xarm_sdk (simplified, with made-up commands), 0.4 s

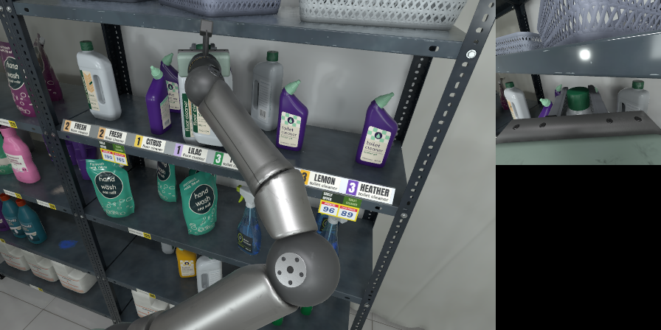R 562 74 1070, 89 45 10, 45 -89 0, 34. Base. Camera -143 -283 1240, 80 26 -54, 33 -94 3
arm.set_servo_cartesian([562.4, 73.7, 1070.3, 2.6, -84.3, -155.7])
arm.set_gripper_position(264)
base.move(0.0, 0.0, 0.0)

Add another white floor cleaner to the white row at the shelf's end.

arm.set_servo_cartesian([531.9, 161.5, 1073.4, 1.6, -84.0, -152.8])
arm.set_gripper_position(188)
base.move(0.0, -0.2, 0.0)
